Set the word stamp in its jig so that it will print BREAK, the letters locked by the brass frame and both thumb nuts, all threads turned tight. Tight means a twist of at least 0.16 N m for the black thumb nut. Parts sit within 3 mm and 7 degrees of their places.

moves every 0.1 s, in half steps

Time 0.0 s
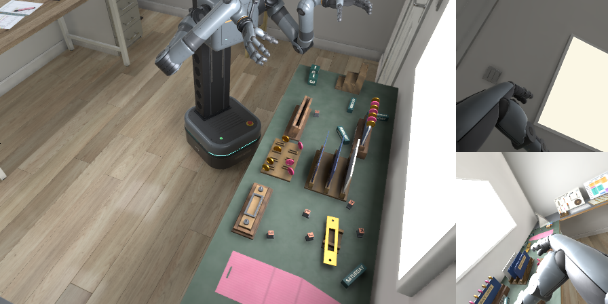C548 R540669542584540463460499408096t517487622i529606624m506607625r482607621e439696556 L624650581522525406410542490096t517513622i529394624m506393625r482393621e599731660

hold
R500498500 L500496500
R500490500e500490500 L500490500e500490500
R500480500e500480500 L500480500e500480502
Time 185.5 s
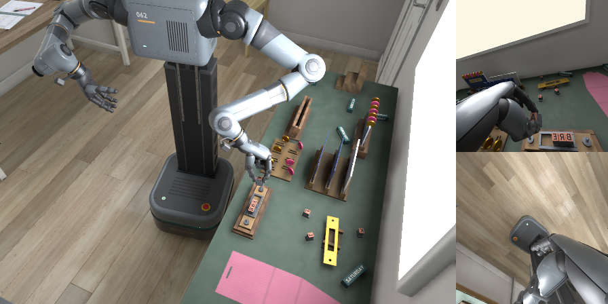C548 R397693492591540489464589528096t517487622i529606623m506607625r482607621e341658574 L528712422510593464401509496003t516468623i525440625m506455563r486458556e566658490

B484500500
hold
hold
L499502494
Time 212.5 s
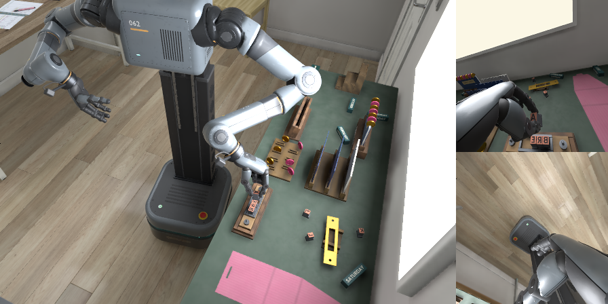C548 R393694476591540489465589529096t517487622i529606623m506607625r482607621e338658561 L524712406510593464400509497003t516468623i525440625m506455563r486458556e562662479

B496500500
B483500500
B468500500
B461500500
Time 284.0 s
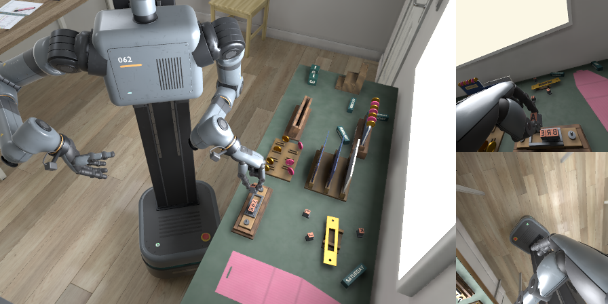C548 R409695414588540527456589511096t517487622i529606623m506607625r482607621e324658469 L522712412511594469401512502003t517468623i525440625m506455563r486458556e503692513

hold
R502500500
hold
hold
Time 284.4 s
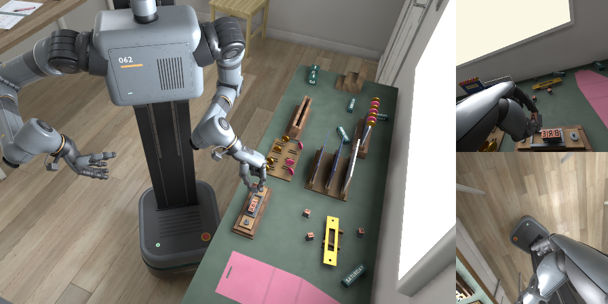C548 R410695414587540528456589511096t517487622i529606623m506607625r482607621e325658468 L522712412511594469401512502003t517468623i525440625m506455563r486458556e502692514

hold
L500500498
L492498492500504500500
L484496483500506500500
L481498478500508500500
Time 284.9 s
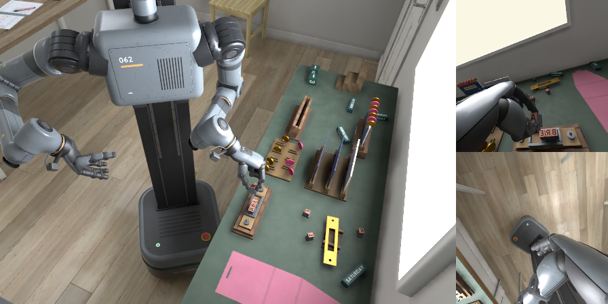C548 R410695414587540528456589511096t517487622i529606623m506607625r482607621e325658468 L521711410510594469401512504003t517468623i525440625m506455563r486458556e502692512

L481502480500508500500
L487504489
L495500497498502500500
hold
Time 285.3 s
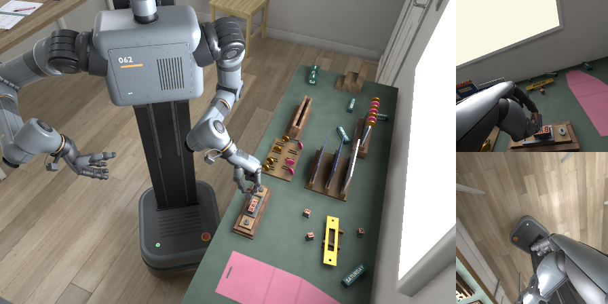C548 R410695414587540528456589511096t517487622i529606623m506607625r482607621e325658468 L518712407509594468401512508003t517468623i525440625m506455563r486458556e502693510

hold
L502500500 B500500502
B500500512
B500500529
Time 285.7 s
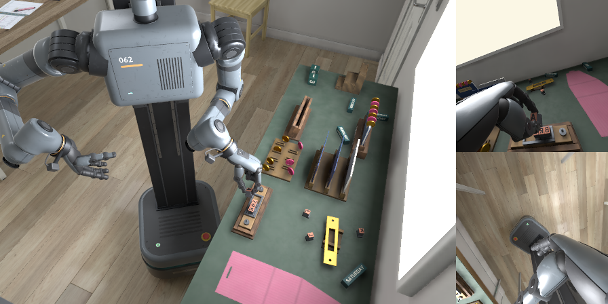C548 R410695414587540529456589511096t517487622i529606623m506607625r482607621e325658467 L519712408509594468401512507003t517468623i525440625m506455563r486458556e502693511

R502500500 B500500546
L502500502 B500500552
B500500547
B500500532
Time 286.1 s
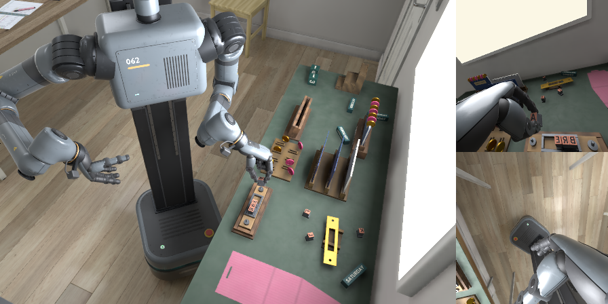C548 R421695410582540541455589504096t517487622i529606623m506607625r482607621e329658450 L529712420514594469401512493003t517468623i525440625m506455563r486458556e498693520

L498500500
L498500498
hold
hold
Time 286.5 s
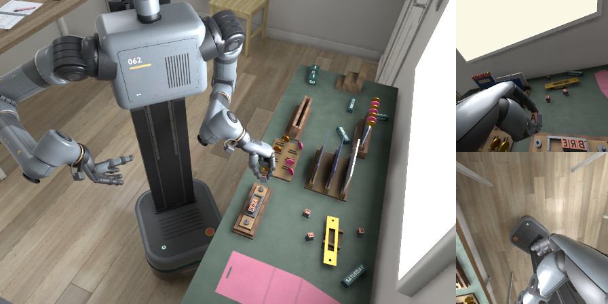C548 R423695410581540543455589503096t517487622i529606623m506607625r482607621e329658448 L530712422515594470401512491003t517468623i525440625m506455563r486458556e497693521

hold
hold
hold
L500500502
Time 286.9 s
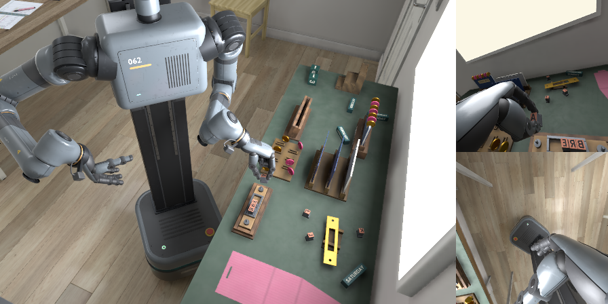C548 R423695410581540543455589503096t517487622i529606623m506607625r482607621e329658448 L530712422515594470401512491003t517468623i525440625m506455563r486458556e497693521

L507498511500496500500
L513496520502494502500
L516498523502492500500
L514502524500492498500
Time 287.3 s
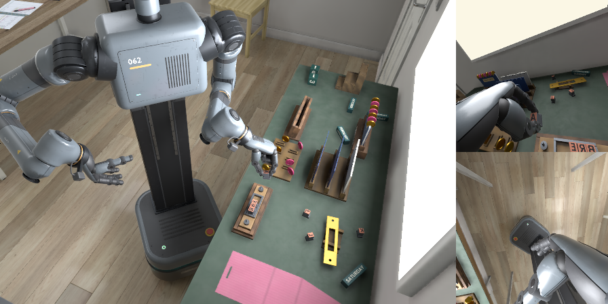C548 R423695410581540543455589503096t517487622i529606623m506607625r482607621e329658448 L533712426516594471402512486003t517468623i525440625m506455563r486458556e496692523

L507502515
hold
L502500500
hold
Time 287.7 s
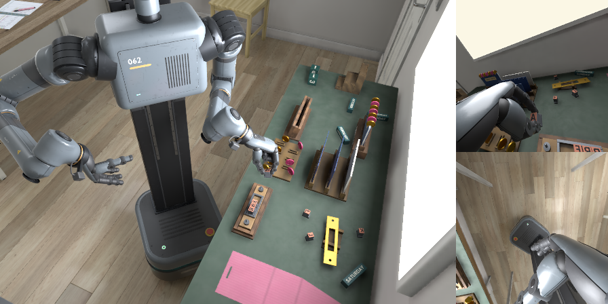C548 R423695410581540543455589503096t517487622i529606623m506607625r482607621e329658448 L534712427517594471402513485003t517468623i525440625m506455563r486458556e496691524

B500500498
B500500488
B500500471
R498500500 L498500500 B500500454
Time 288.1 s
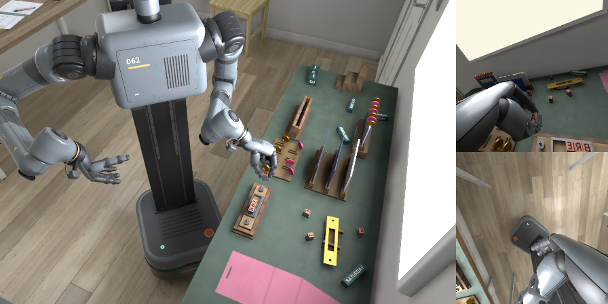C548 R419695411583540538455589506096t517487622i529606623m506607625r482607621e328658452 L531712422515594470401513490003t517468623i525440625m506455563r486458556e497691522

L498500498 B500500447
B500500453
B500500468
hold
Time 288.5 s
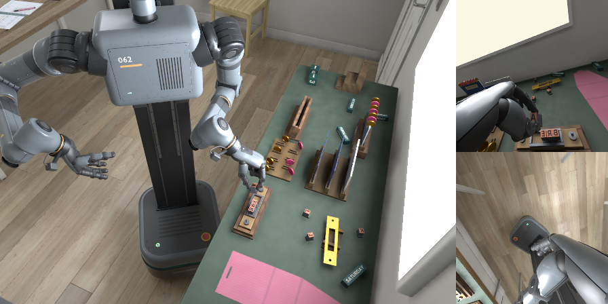C548 R409695414588540527456589512096t517487622i529606623m506607625r482607621e325658468 L521712411511594468401513503003t517468623i525440625m506455563r486458556e502692514

L502500502
L502500502
hold
R500500500
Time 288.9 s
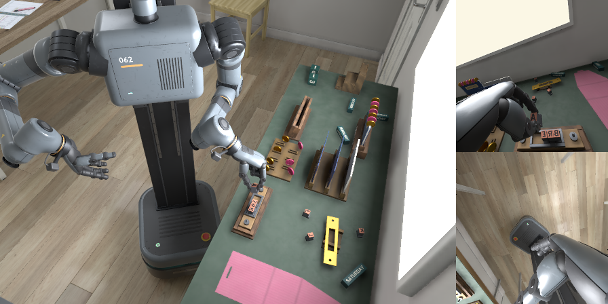C548 R410695414587540528456589511096t517487622i529606623m506607625r482607621e325658468 L522712412511594469401513502003t517468623i525440625m506455563r486458556e502691514

hold
hold
L492498492500504500500
L484496483502506502500
